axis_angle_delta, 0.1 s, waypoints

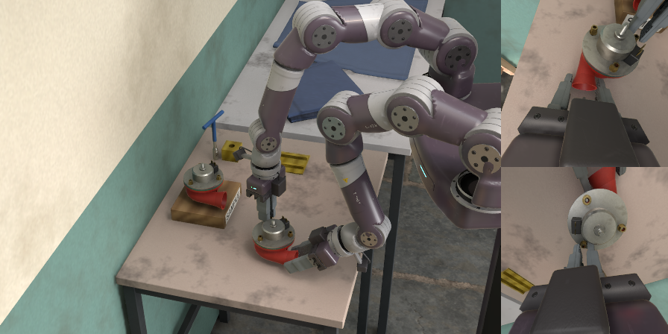R 467 -100 82, 0 0 -100, 59 80 0, 13. L 408 2 27, 74 -29 -61, -37 -93 0, 46. Base. Camera 506 1338 1269, 0 -81 -59, -100 2 -3

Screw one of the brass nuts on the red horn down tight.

right position: -0.8 -0.4 0.0; rotation: 0.00 0.00 -1.00 50.2; gripper: 0.0
left position: 0.0 0.0 0.0; rotation: 0.01 0.89 0.45 0.3; gripper: 3.8
base: 0.0 0.0 0.1
